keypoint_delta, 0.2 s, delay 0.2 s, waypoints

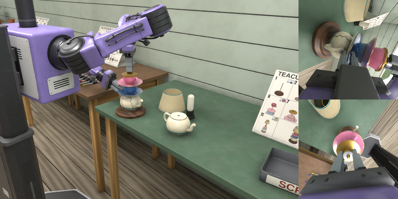R -94 354 1205, 1 100 0, -11 0 -99, 29. L -141 478 1232, 78 40 -48, 34 -92 -21, 14. Base. Camera 594, 0 40 92, 100 0 0

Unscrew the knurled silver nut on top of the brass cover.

R498500501466500473533500529 L500500501501500499501500499 B500500500
